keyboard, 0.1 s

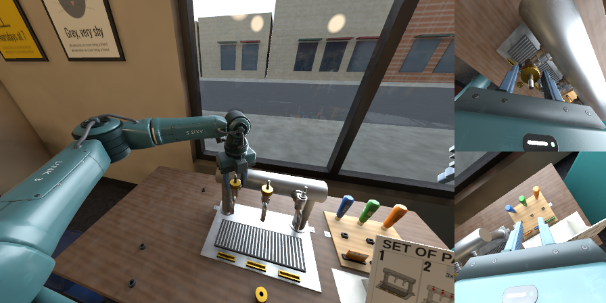R 513 227 255, 31 85 42, 82 -1 -58, 31. L 27 349 384, 1 100 2, 93 -1 37, 48. Base. Head 15 30. Camera 607, 0 51 86, 100 0 0

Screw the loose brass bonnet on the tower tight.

L> q11
